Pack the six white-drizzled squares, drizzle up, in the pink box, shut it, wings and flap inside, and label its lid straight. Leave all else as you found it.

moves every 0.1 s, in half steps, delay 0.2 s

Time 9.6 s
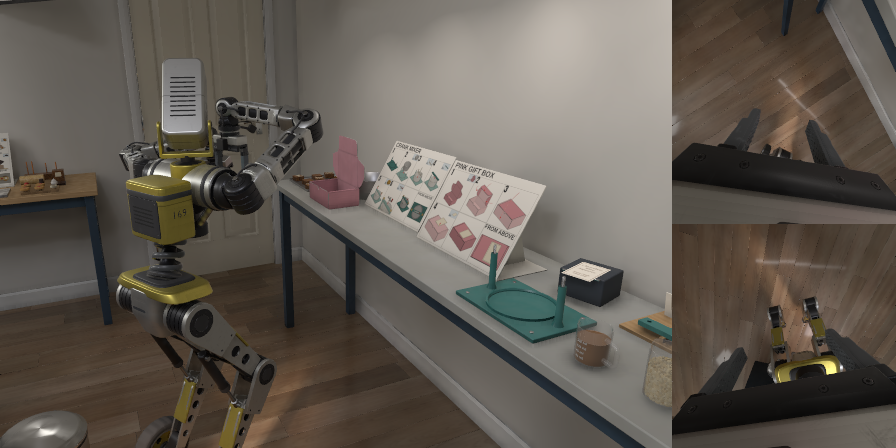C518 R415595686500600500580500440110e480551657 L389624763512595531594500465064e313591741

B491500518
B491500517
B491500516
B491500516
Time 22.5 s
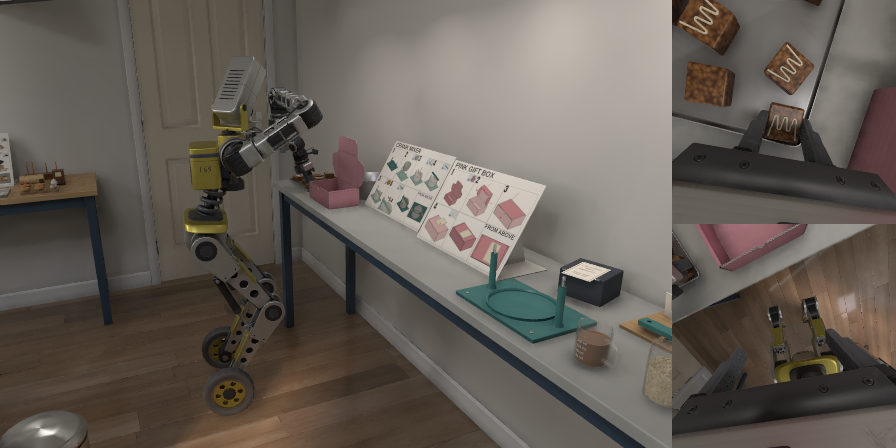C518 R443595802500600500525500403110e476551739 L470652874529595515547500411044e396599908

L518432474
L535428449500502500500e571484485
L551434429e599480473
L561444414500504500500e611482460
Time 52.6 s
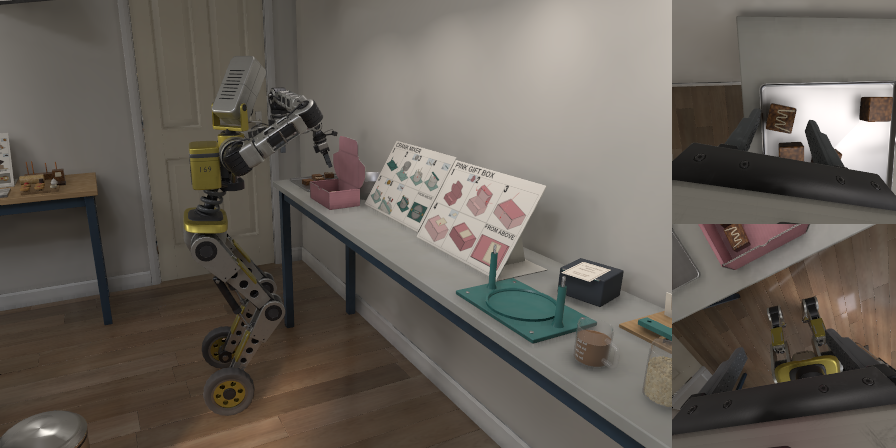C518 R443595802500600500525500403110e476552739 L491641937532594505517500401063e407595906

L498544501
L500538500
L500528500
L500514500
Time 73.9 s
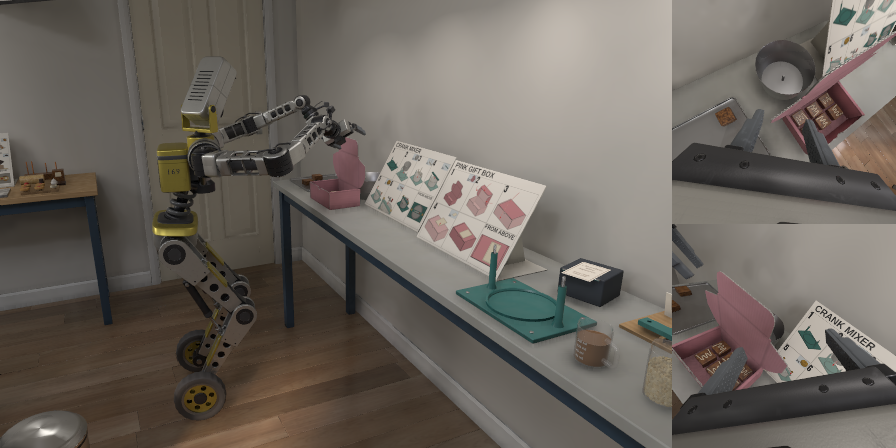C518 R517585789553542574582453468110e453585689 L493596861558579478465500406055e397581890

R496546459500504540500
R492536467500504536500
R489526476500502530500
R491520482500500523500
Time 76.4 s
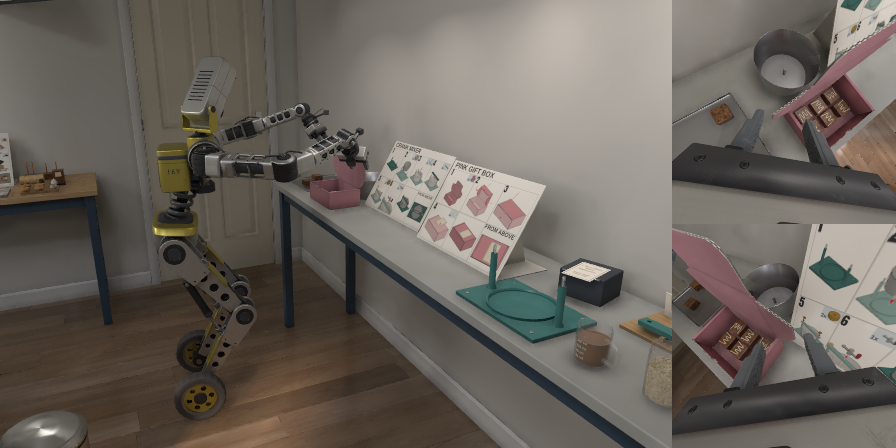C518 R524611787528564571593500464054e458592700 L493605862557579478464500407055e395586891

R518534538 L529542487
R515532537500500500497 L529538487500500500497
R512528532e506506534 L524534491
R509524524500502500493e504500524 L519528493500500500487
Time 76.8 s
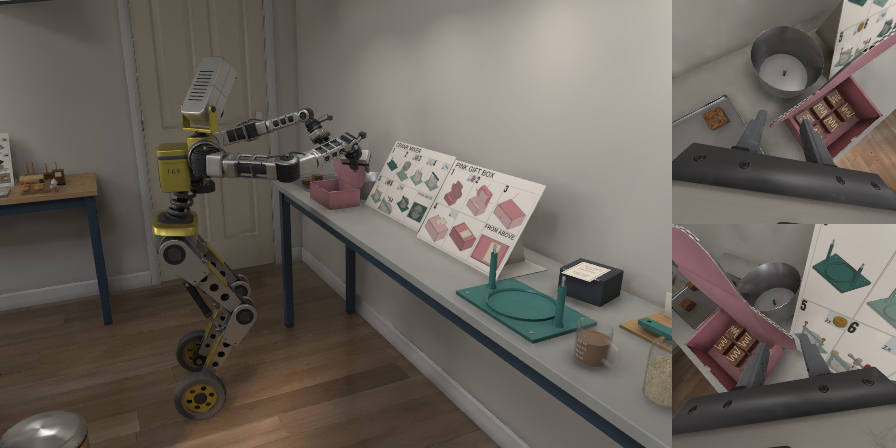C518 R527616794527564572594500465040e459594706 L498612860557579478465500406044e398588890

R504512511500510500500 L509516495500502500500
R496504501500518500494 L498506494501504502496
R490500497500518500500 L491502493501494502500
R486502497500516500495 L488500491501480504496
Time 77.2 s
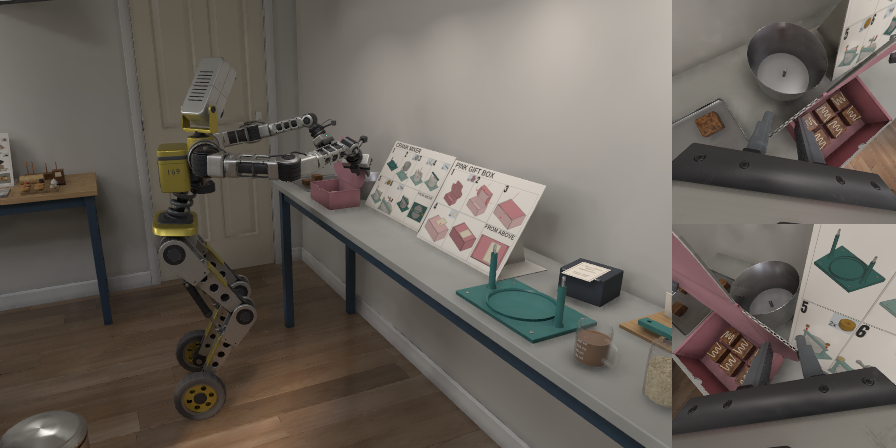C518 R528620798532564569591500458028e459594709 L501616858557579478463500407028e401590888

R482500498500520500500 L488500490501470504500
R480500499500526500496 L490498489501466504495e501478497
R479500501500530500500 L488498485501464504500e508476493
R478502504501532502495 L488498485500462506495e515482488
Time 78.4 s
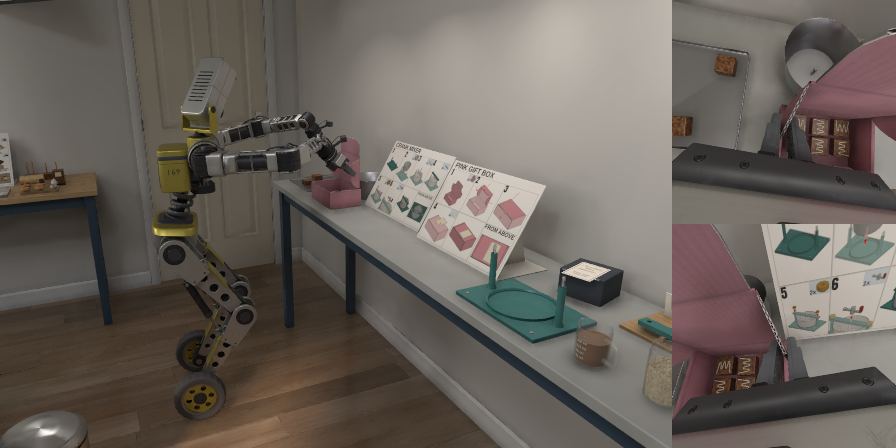C518 R517620799567564536547500412009e459587709 L495617849549585518535500406010e409583881

R492502513500512500500 L503500486499486503500
R496502506 L504500492
R497502503501502497500 L501500496501498497500
R496504501502500495500 L497500497502500495500
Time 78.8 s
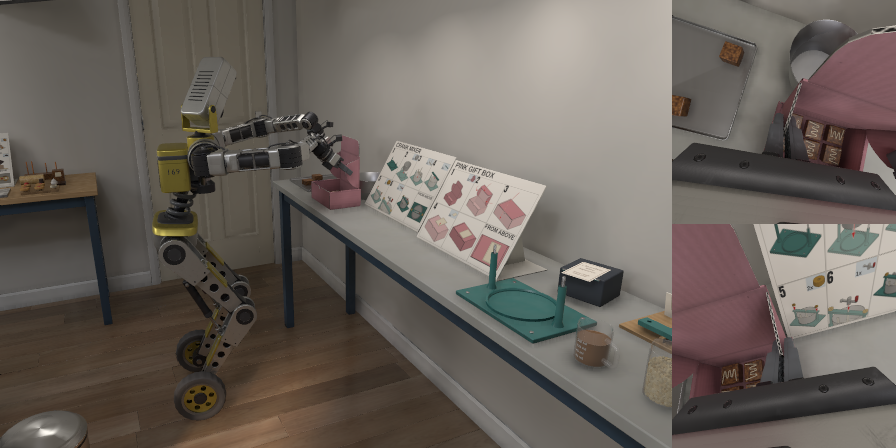C518 R515620803572564527535500406003e460585717 L496617846544587524548500412004e414581875

R493504498505500490500 L492502496505500490500
R490508495507500485500 L489504493508500482495
R487512494509500478500 L485510493511500477500
R487516492511500471500 L482512492513500472500
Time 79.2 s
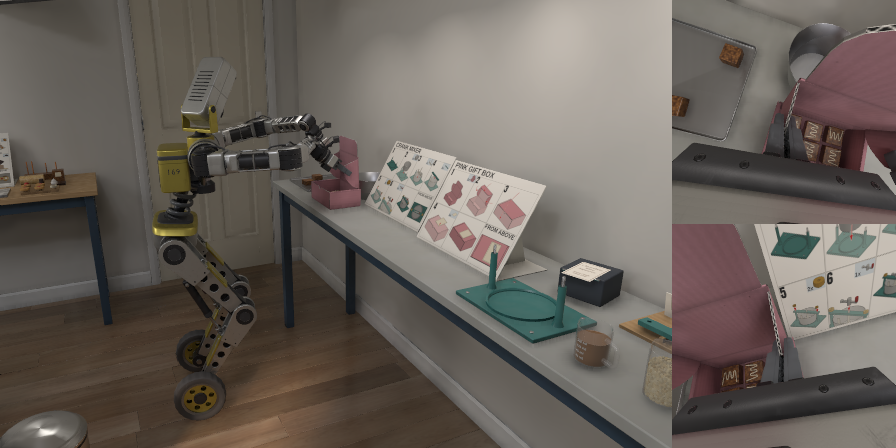C518 R514621802577557530535501406003e460587715 L494617845551582527547499412003e412582877

R485518493514500467500 L480516492514500467500
R484518491516502467500e496538484 L480516492516500467500e485512516
R487520492514502467500 L480518492514498467500
R489518493513500470500 L483516493513498470500
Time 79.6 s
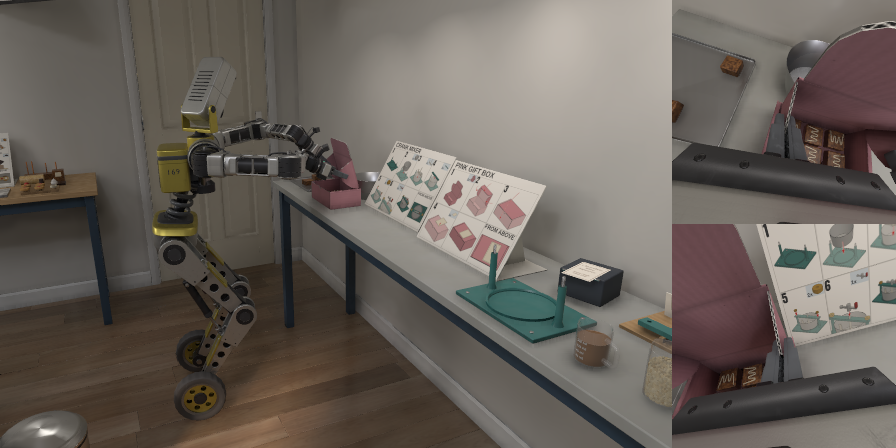C518 R511623801586537534536502407003e460593711 L491620844566567534547498412002e409585881

R492518495513500476500 L487514494511500477500
R492514495510500481500 L492512495508500482500
L496506495505500490500
hold
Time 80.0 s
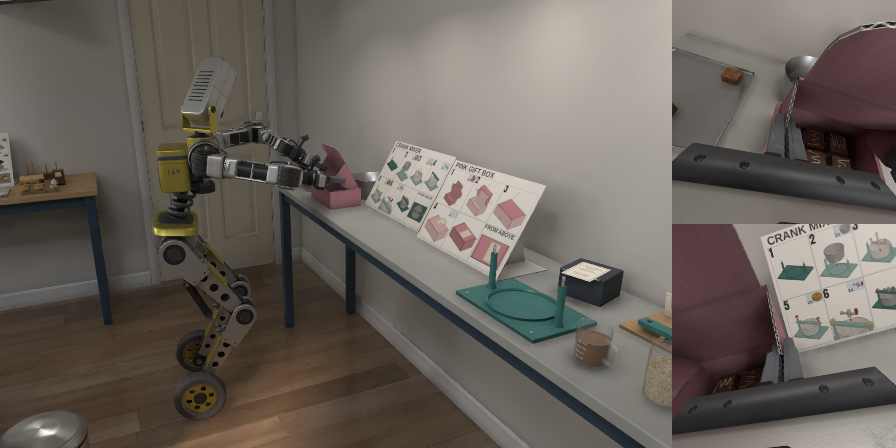C518 R508627800592515537536504407003e459602709 L487624842578548540547497412002e408589882

R500502500 L500498500
L500500500499500498500
R500502500499500498500
hold
hold
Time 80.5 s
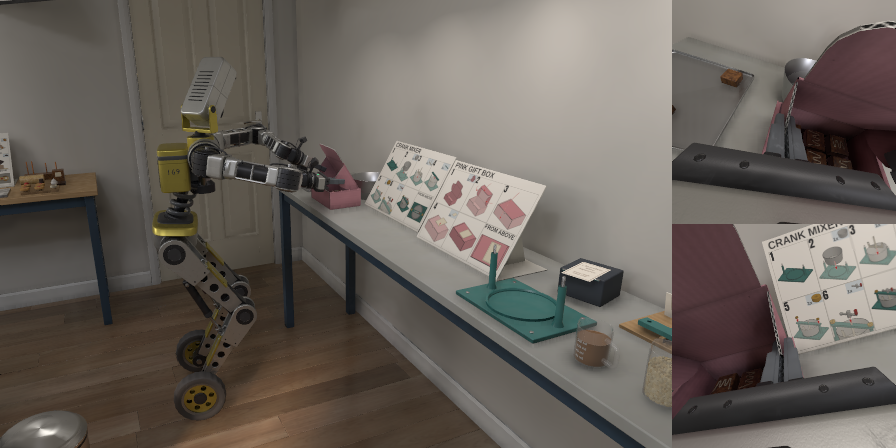C518 R508627800592512537537504407003e458604709 L487624842579546540547496412002e408590882

hold
hold
hold
L503498501
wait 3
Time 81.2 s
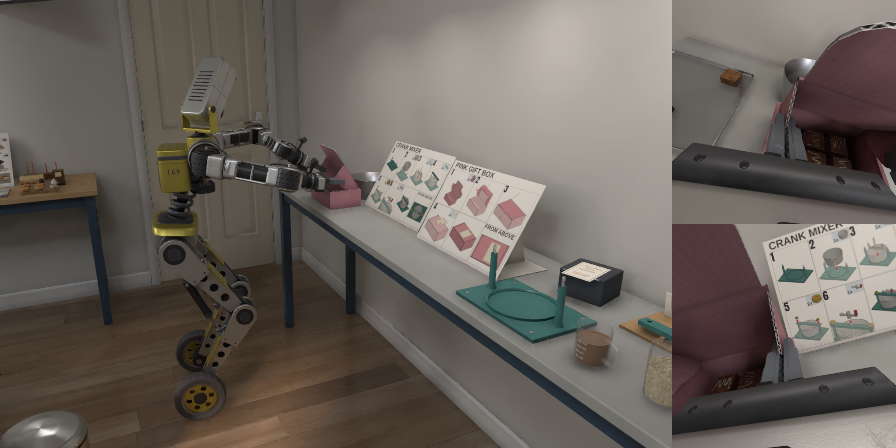C518 R508627799592512537537503407003e458604709 L487624842579546540546496412002e408590882

L498498501500500500520
hold
L500500500
hold
L490496495
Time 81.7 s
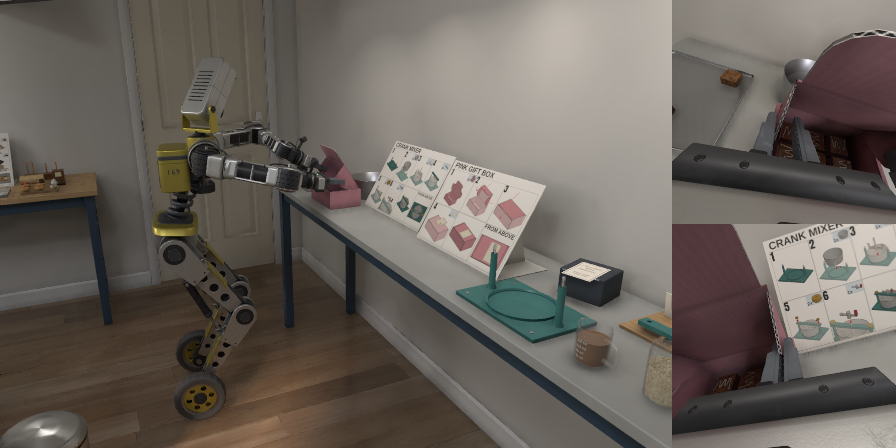C518 R508627800592512537537503407003e458604709 L487624842580546540546496412022e408590882

L472484487
L460462476503508501503e490474508
Re501496504 L457438469504522505500e478460516
L465416468503538509508e456450531
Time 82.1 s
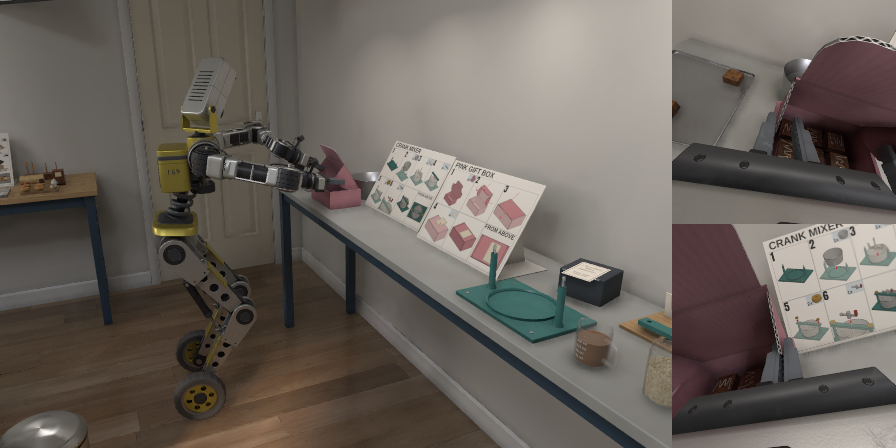C518 R508627800592512537537503407003e458604709 L483622840580546539546496411022e408590883

L478402470505552515500
L487394471508560516506
L489392470508564516500
L492400473506564517506
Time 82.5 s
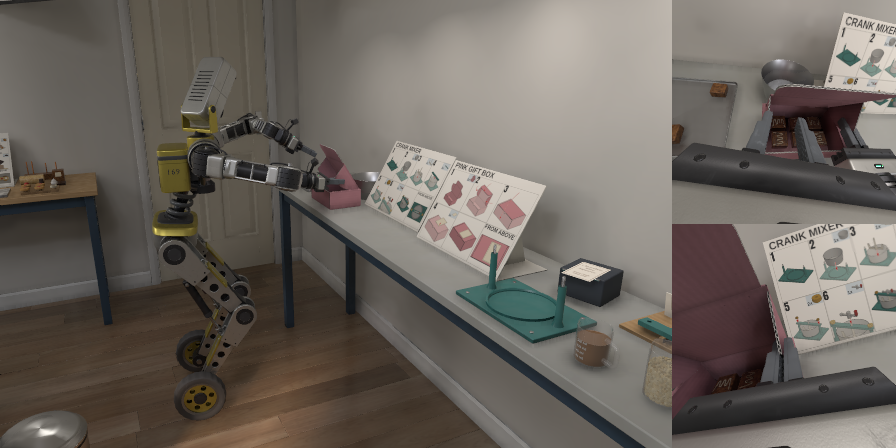C518 R508627800592512537537503407003e459603709 L476600832584553510510504401039e396577890

L501412472506564517500
L516436473508564516503
L533468473508566516500
L553500477505566515500
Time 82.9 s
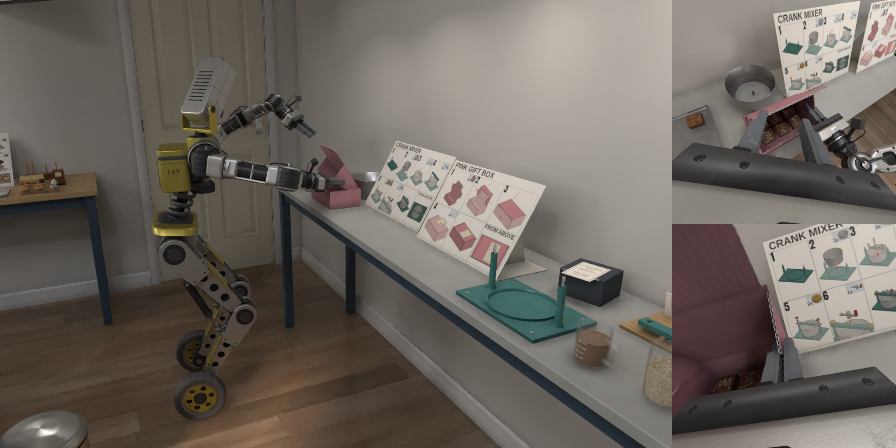C518 R508627800592512537537503407003e458603709 L476582827575562479468507406048e391572891

L571530479507564514500
L575544484507560514503
L569544486507552512500
L559538492505542509500
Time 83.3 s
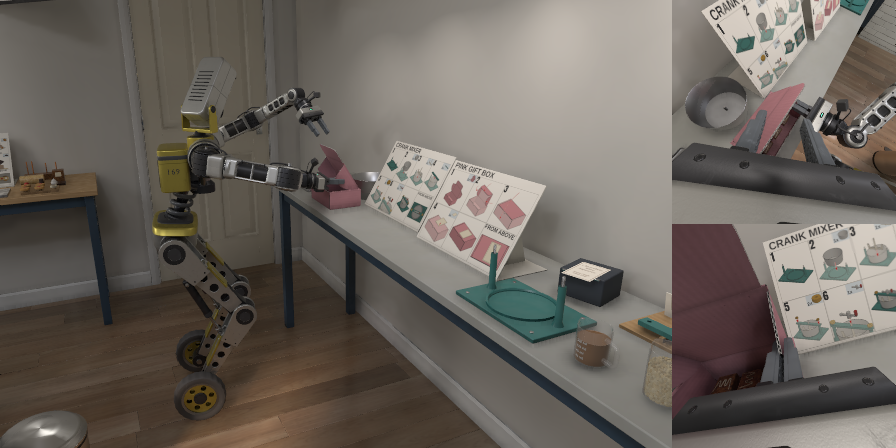C518 R508627800592512537537503407003e458603709 L490585822545573449423503437051e408575880

L540530494504528505500
L526518497503516503500
L515508501503508501500
L507504502
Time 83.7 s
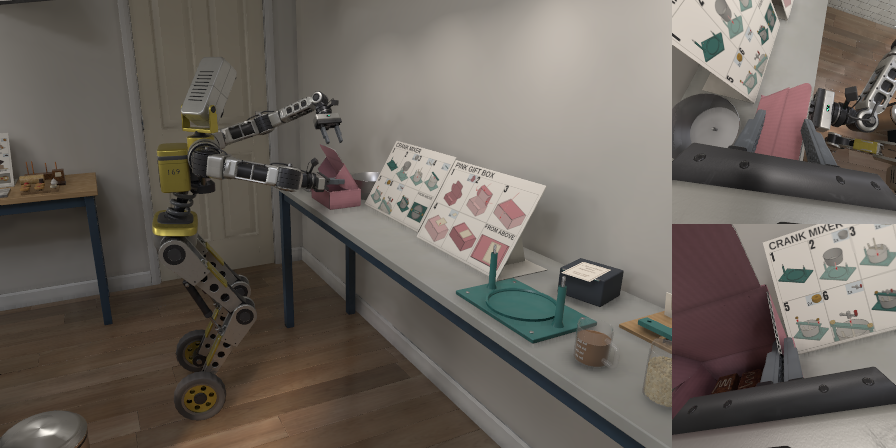C518 R508627800592512537537503407003e458603709 L499591820529576442410500456051e418577869

L503502501500500500500
hold
hold
hold
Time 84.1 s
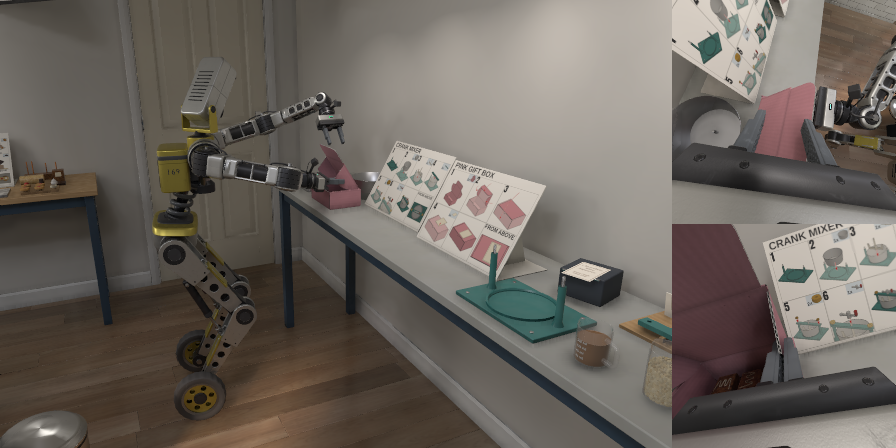C518 R508627800592512537537503407003e458603709 L501592820527576441409500458051e420577865

L506514504500502500500
L511528507
L508522504
hold
hold
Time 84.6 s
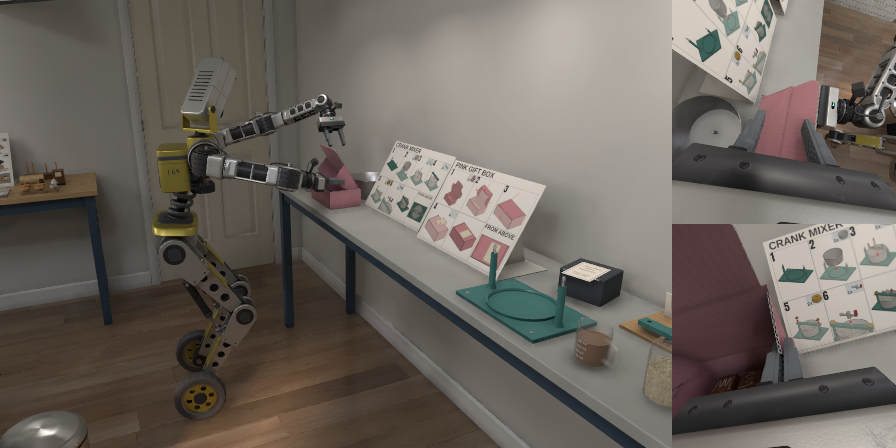C518 R508627800592512537537503407003e458603709 L502595821526576441409500459051e421578864

L501500502
R500502500501502502506
hold
R500500500500500500500
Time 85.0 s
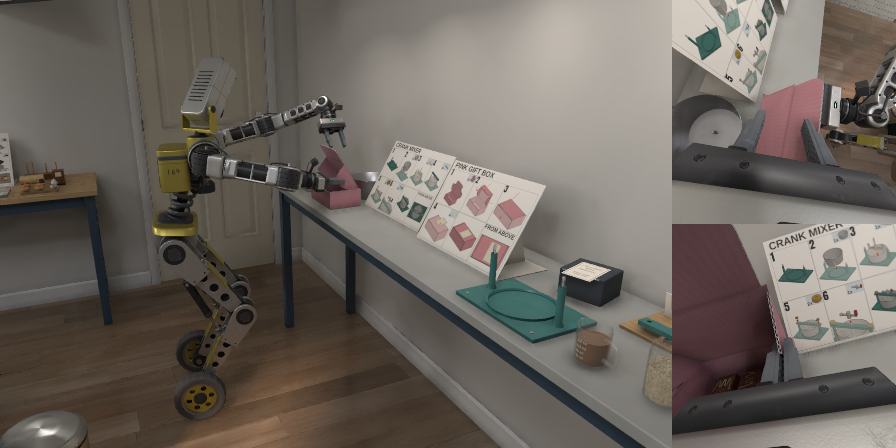C518 R508627800592512537537503407003e459603709 L502595821526576441409500459051e421578864

hold
hold
R501498502500500500492
hold
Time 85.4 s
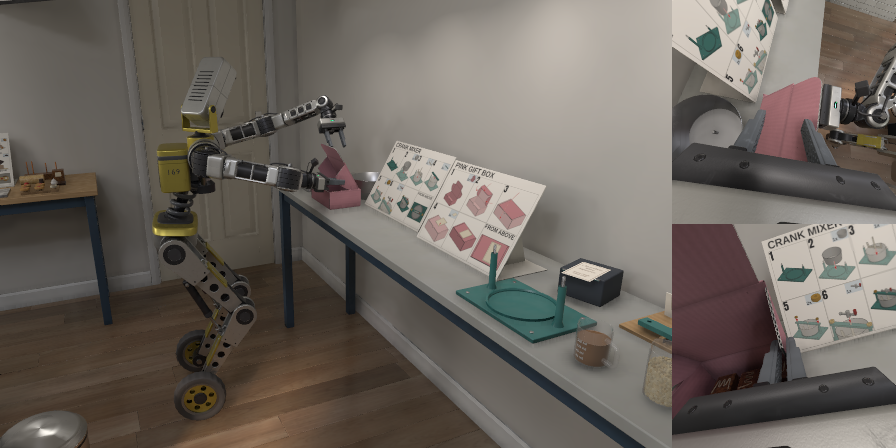C518 R508628799592512536536504407008e458604709 L502595821526576441409500459050e421578864

hold
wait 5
R504500499
hold
hold
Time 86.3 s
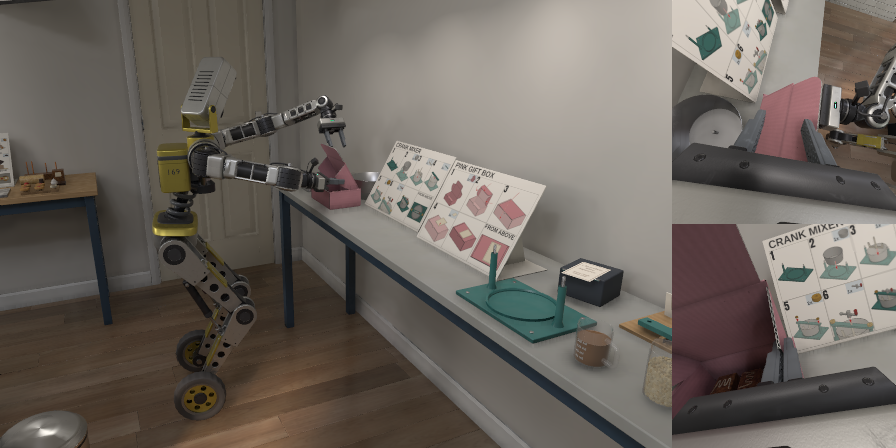C518 R508628800592512536536503407002e459603710 L502595821526576441409500459050e421578864

hold
L501508504e499496503
L500514506
R502498499 L492518503
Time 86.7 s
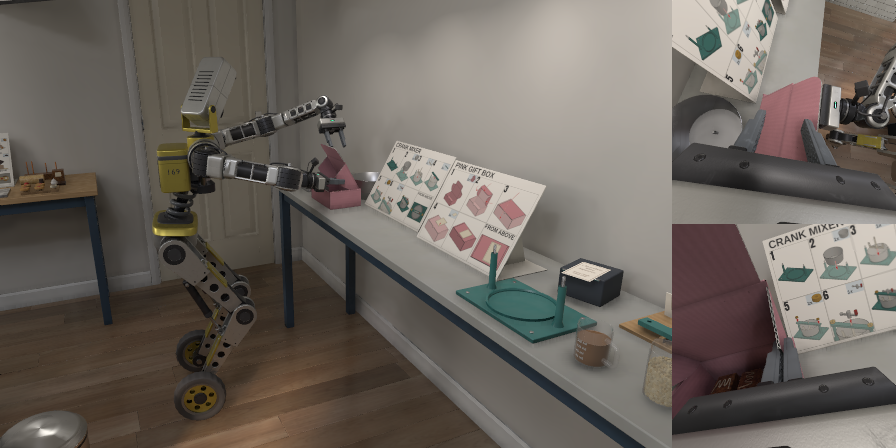C518 R508628800592512537537503407002e459603709 L502595821526576441409500459051e421578864

L486520497
L483524493
R502498499 L483530493
L480534492
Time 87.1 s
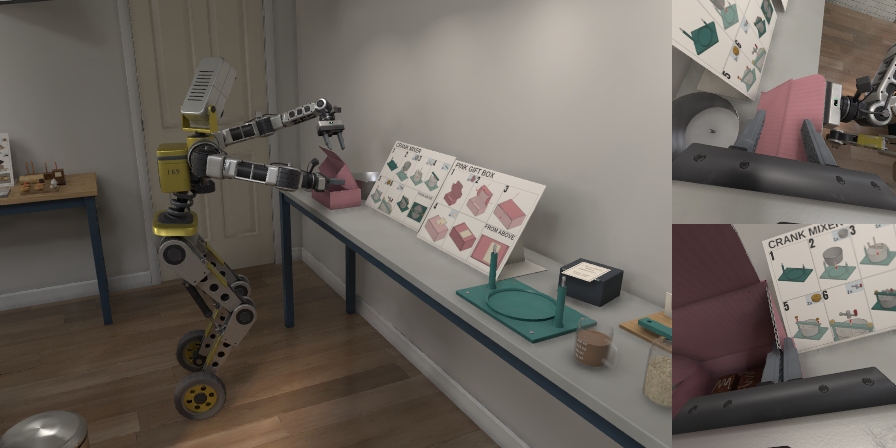C518 R508628799592512537537503407002e458603709 L500599821527576441409500459050e419580869

L480536492
L485536495
L490536497503502501500
L498534501
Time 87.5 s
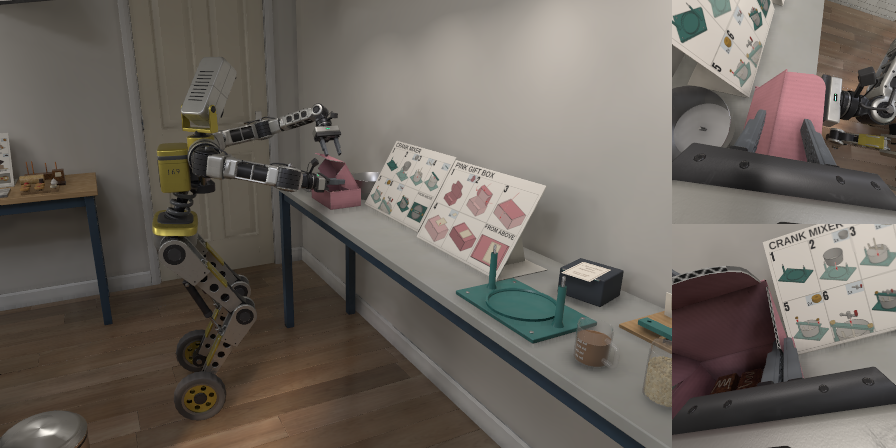C518 R508628800592511537537503407002e458604709 L497605819527576441409500459050e416585873

L505534502
L508530504503502501497
L510526505502500499495
L512522504500500500500
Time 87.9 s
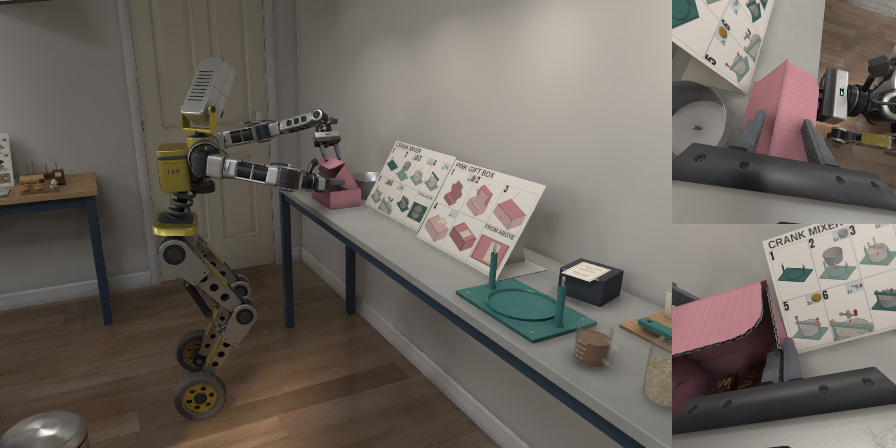C518 R508628799592512537537503407002e458604709 L497610820526576441409500459051e416587873

R500498500502500499516 L510522505
hold
L503508501
hold
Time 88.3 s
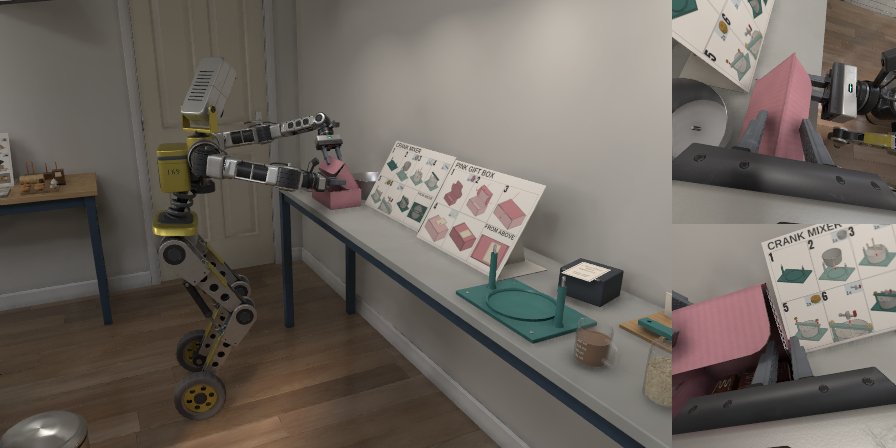C518 R508627799592512536536503407018e458603709 L499613820526576441409499460046e417589872

R496502499
R481502494
R460500484
R442498476e496504482
R435498474499500503493e496500478
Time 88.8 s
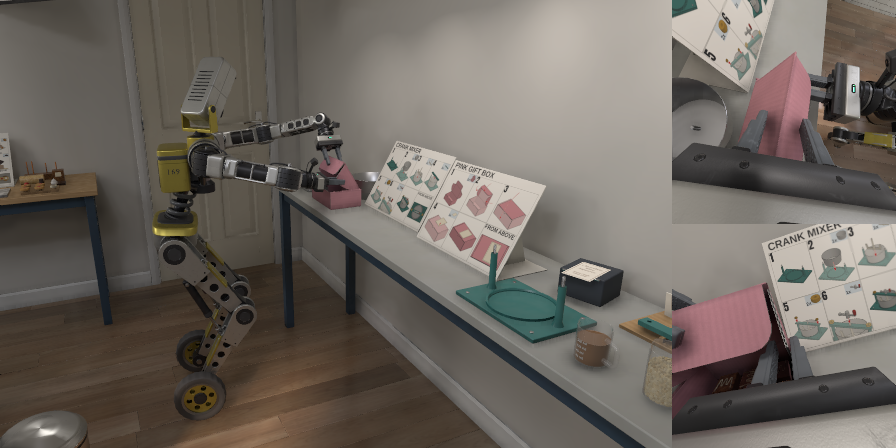C518 R505627798592512536536504407018e458604708 L499614820526576441409499460046e417589872

R456502478493490511500e494486466
R484506480486480520496e491466446
R505510483480472526500e487452441
R515512488479470529495e486442443
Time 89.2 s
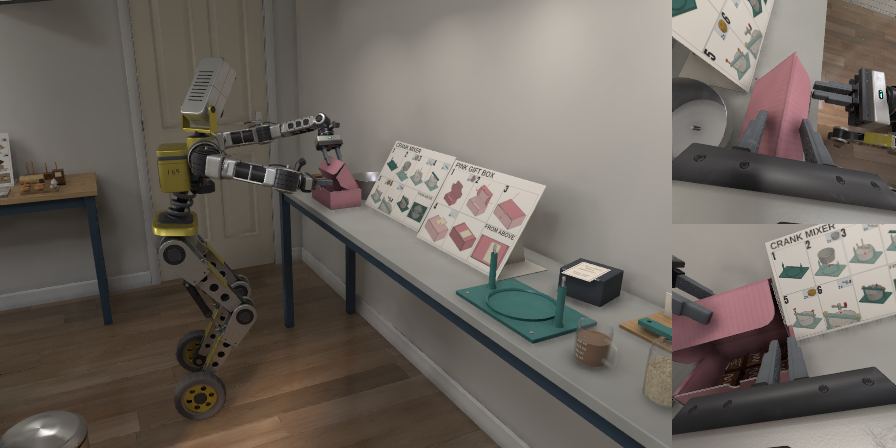C518 R494627793589518541541503409003e457601699 L499614820526576441409499460046e417589872

R521514494483476523500e490458465
R529516502491484516500e496478489
R531520510
R529522511499498503500
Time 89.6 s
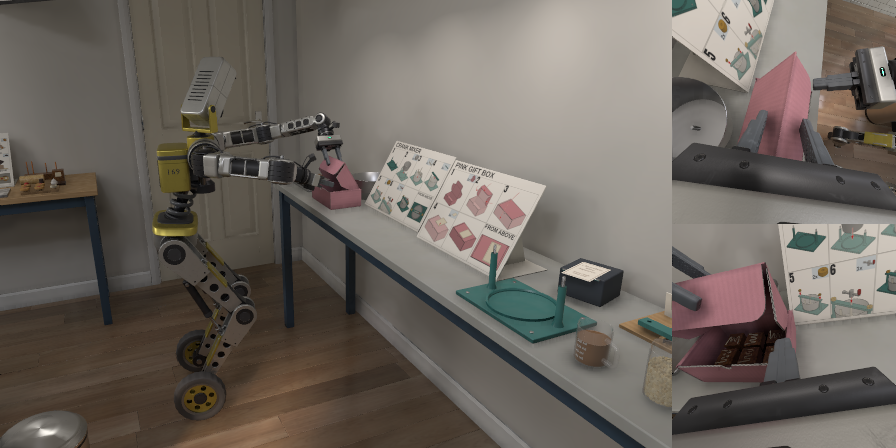C518 R497629791577538552556499417000e455593692 L499614820526576441409500460046e417589872

R515526507
R503524503
R498514501 L503504501
hold
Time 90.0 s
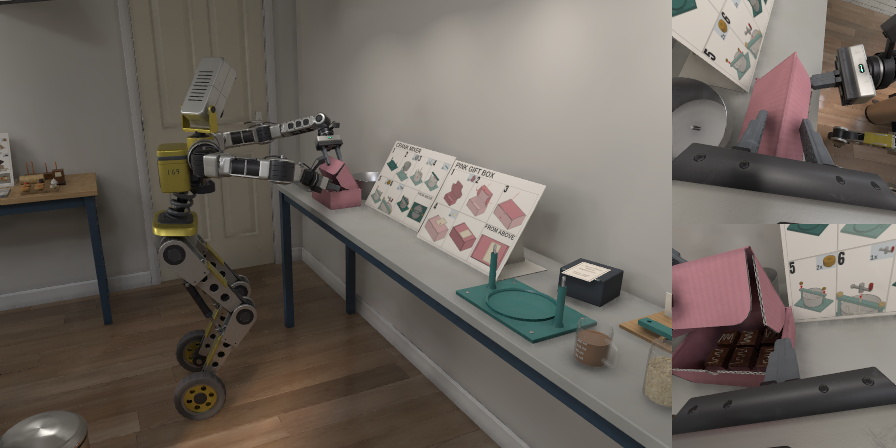C518 R503634793573542554559500419000e455594694 L499614820526576441409499460046e417589872

hold
R500498500
R500486500
R506484498498502501500
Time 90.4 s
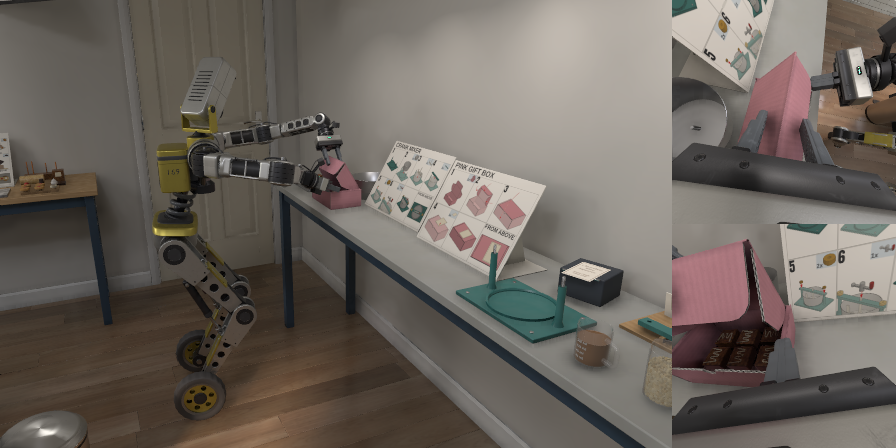C518 R502635793574541554559500419000e455595693 L499614820526576441409500460046e417589872

R509494495
R507512495
R501524497
R497518499 L508506497502500499500
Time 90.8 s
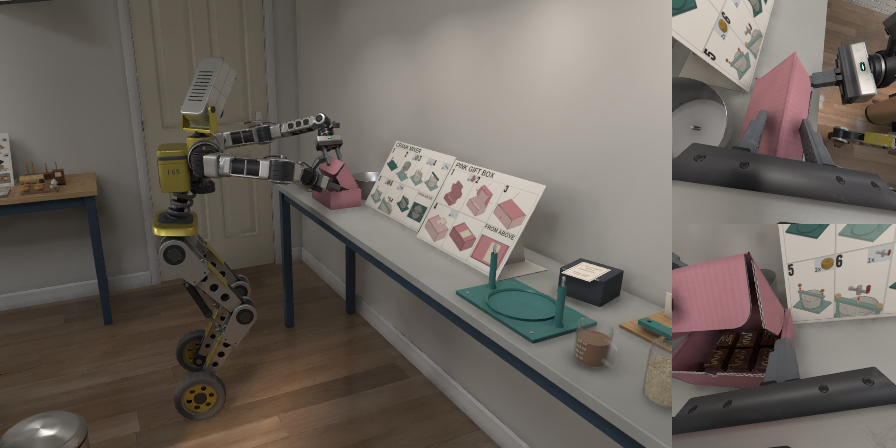C518 R503633792574542553558500419000e455593693 L499614820526576441409499460046e417589872

L511508494
L508510493503502497500
R498510501 L502512493504502492497e493500509
L496516495505500485500
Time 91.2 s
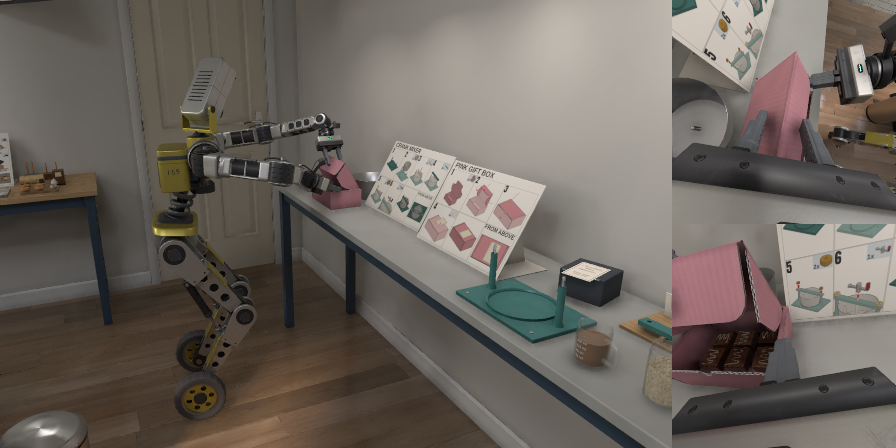C518 R504635792574541553558500419000e455595693 L500614820526577441408500460046e418589871

L492518495508500480500
L488522491511500477500
L487526492512500474500
L487528492511500473500
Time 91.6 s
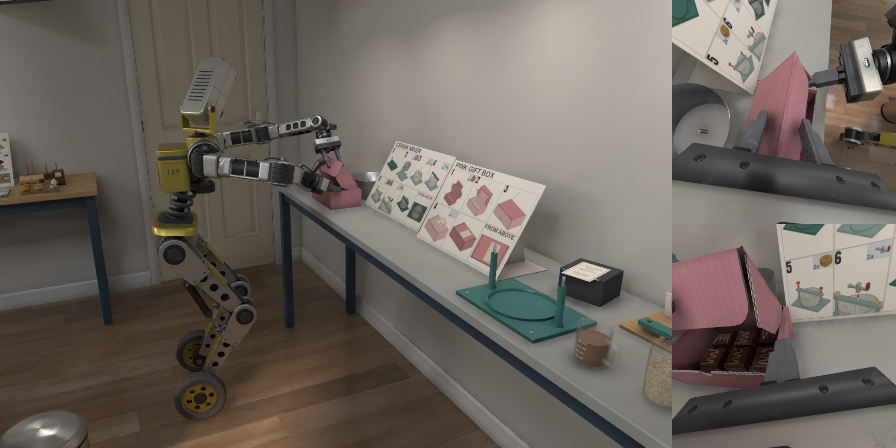C518 R504635792574541553558500419000e455595693 L498617819535576445409514461044e413590877

L487530492513500472500
L487532494513500472497
L487532494511500473500e476506521
L490532495510500480500
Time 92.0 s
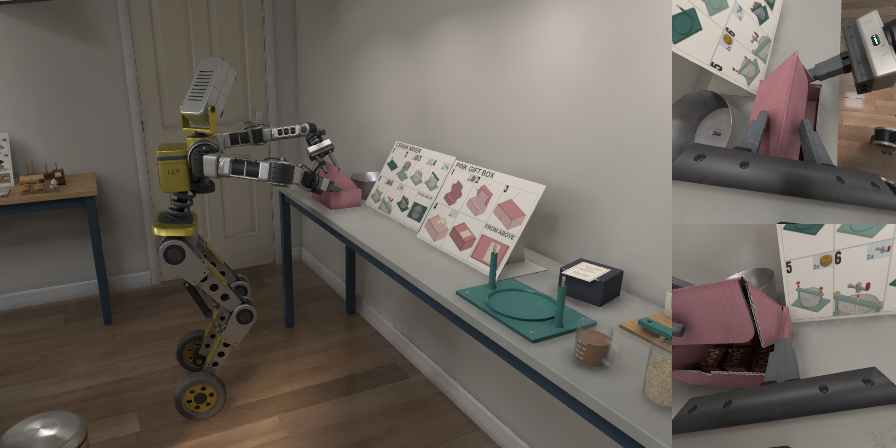C518 R504635792574541553558500419000e455595693 L495621818549572452414534462044e408592882

L494532496507500489505
L499534498
L500532500499500503506
L496520499494500513500
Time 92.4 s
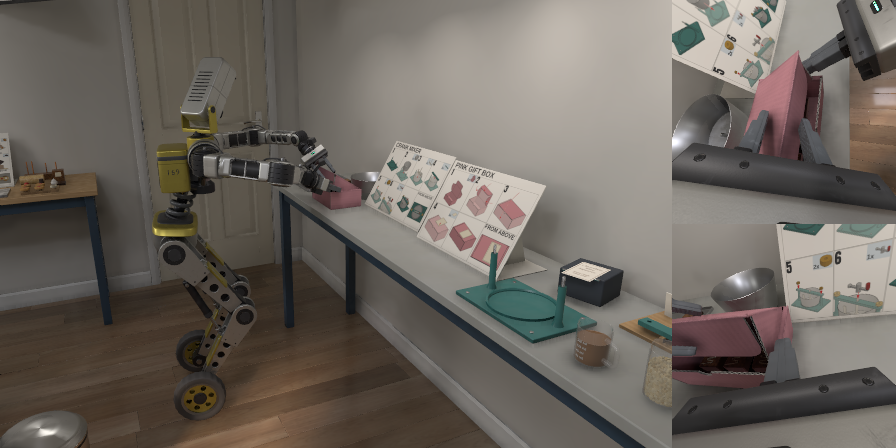C518 R504635792574541553558500419000e455595693 L493626816561566456421550465047e404594886

L488508496490500525509
L487504494488500532500
L487504492487500534514
L484504491486500533500
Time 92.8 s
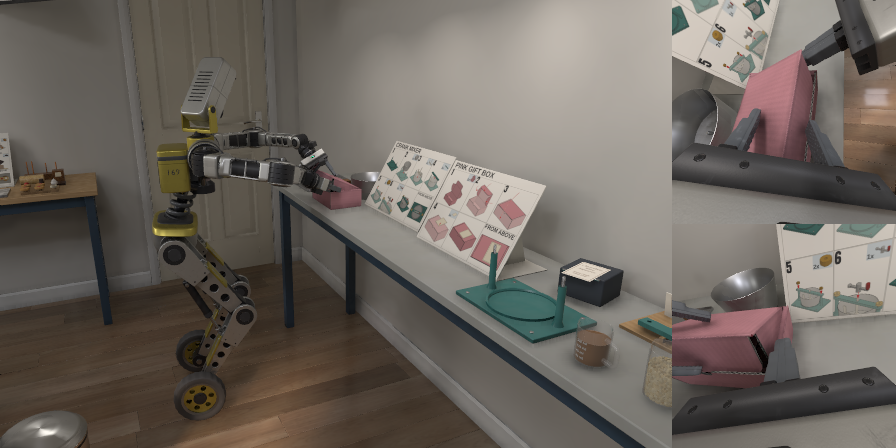C518 R504635792574541553558500419000e455595693 L491630816555569454417542464064e404595886

L483502493489500527500
L485508493492500518500
L492512495495500510500
L495516498
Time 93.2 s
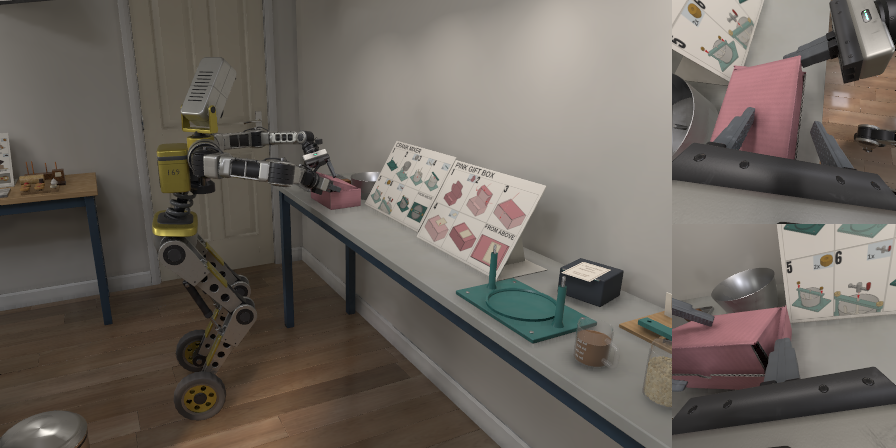C518 R503635792574541553558500419000e455595693 L487630814538575446410517461078e407596883

L495520498
L495522498
L495524498
L497520497
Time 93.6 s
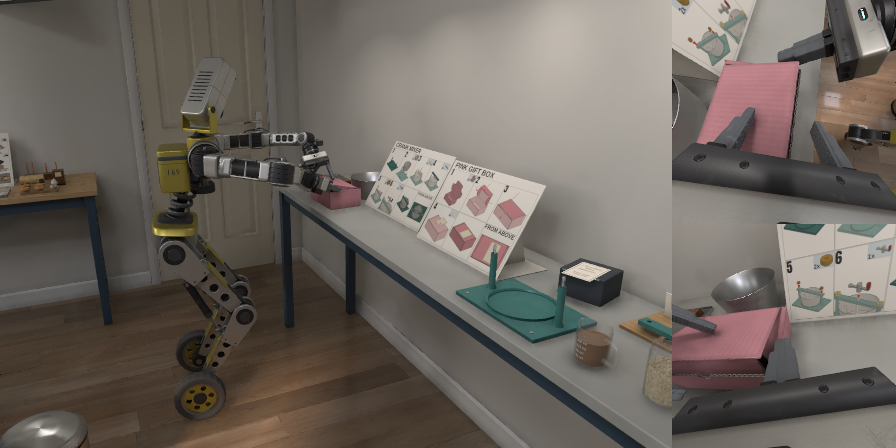C518 R503635792574541553558500419000e455595693 L486632814536576445409515460078e407597883

L497518499
L499514498
L499512498
hold
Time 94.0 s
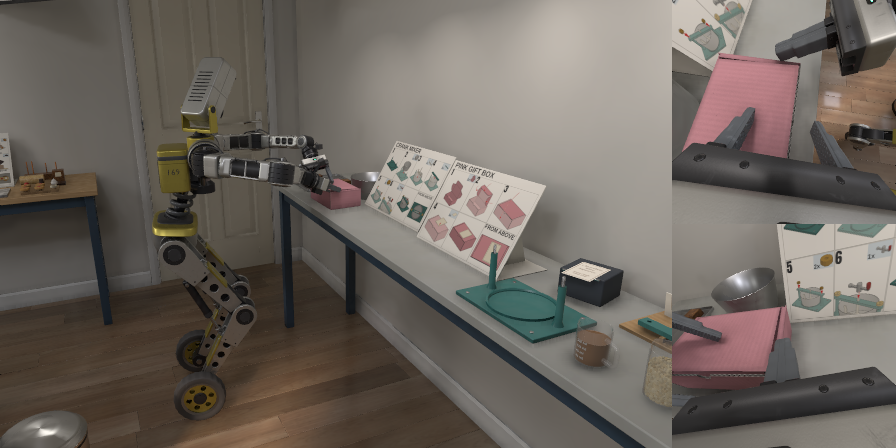C518 R503635792574541553558500419000e455595693 L486636813536576445409514460078e406598883

hold
hold
R494496496e499486498 L500480500e504484499
R491482493e498478494 L500454506503498501494e503466501
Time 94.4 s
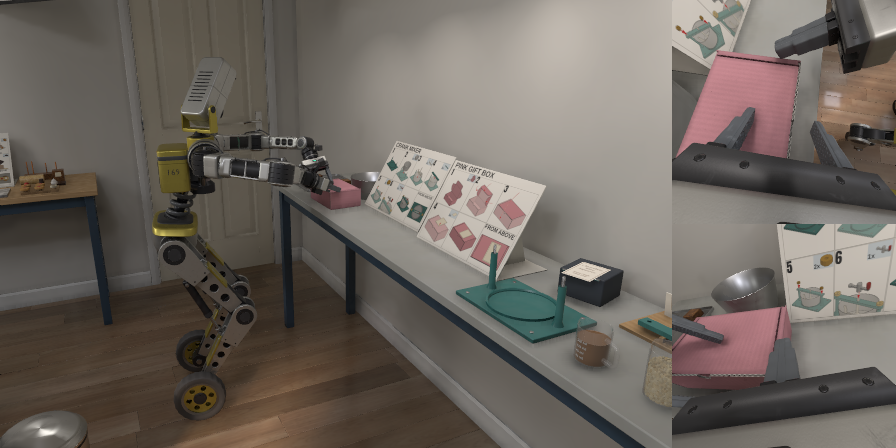C518 R503635792574541553558500419000e455595693 L486637813536576445409514460078e406599883

R491474493e499478492 L502442540513482502500
R494476494 L500450577523462505490
R495488498 L500460602531450504500
L500470613536446504494
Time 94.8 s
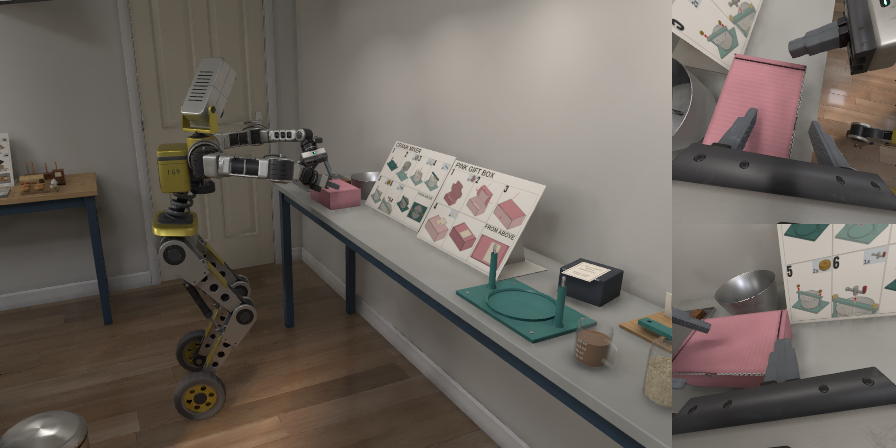C518 R502631791574542553558500419000e455592692 L486628819540580454413516453064e405593884

R500500500 L500474619536442504500
L497474620537442504494e488456502
L495472621538442505500e496458495
L494472619538442505497e506464487
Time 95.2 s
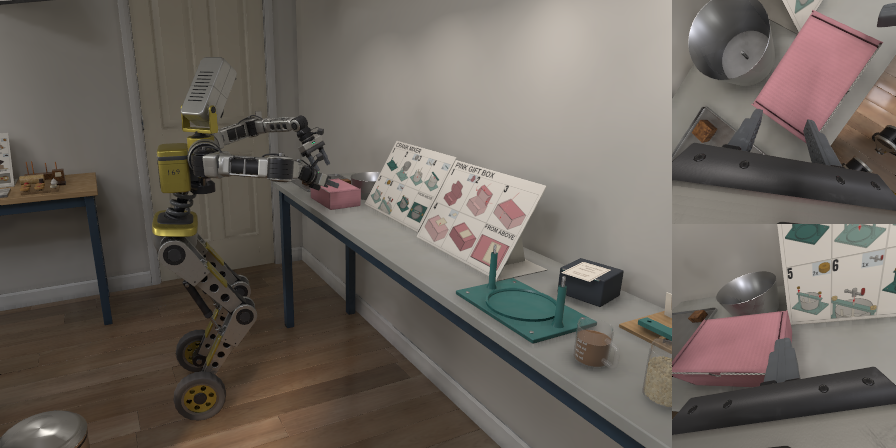C518 R501630791574542553558500419000e455591691 L485620847548588500442532425053e400580888

L492472620538442505500e511470483
L490470619538442505497e515476482
L489468617538442505500e520480478
L487468613538442505500e526482472
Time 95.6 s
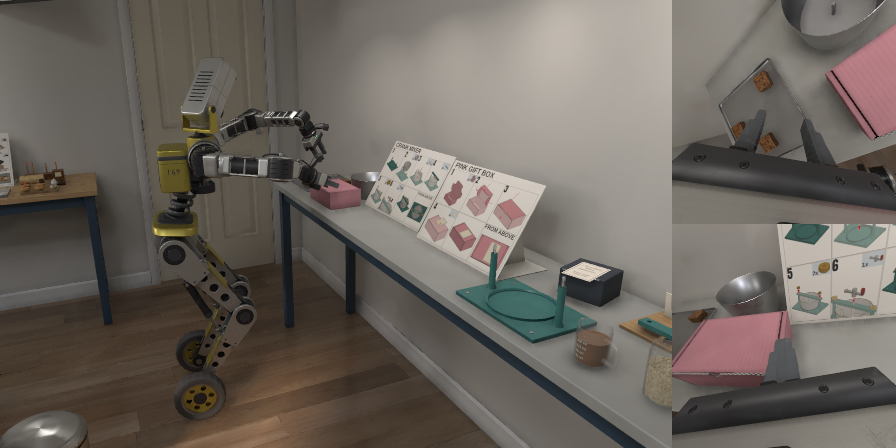C518 R501630790574542553558500419000e455591691 L483614874534583543476552418047e401573885

L487470605534446505500e530488470
L488472591531454504497e532492470
L491480569525466504500e525500476
L495488544516478503500e519504482
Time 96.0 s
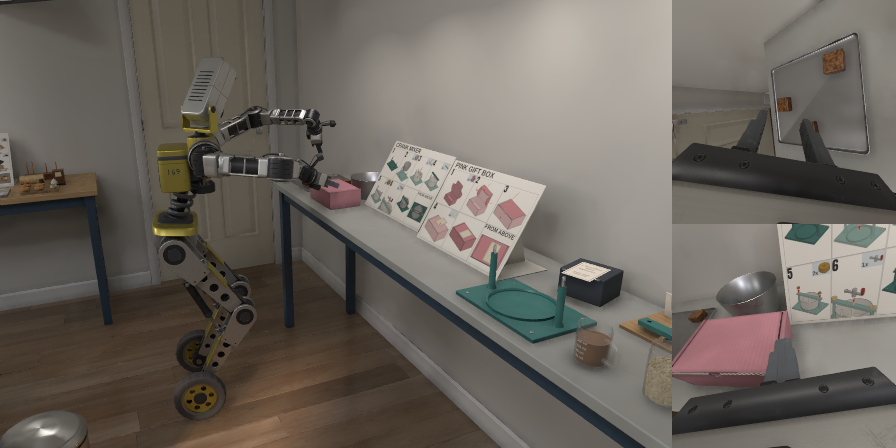C518 R501630790574542553558500419000e455591691 L480607896508569572505572430044e407570879

L497496520507488502500
L498498507503496501500
L500500500
hold
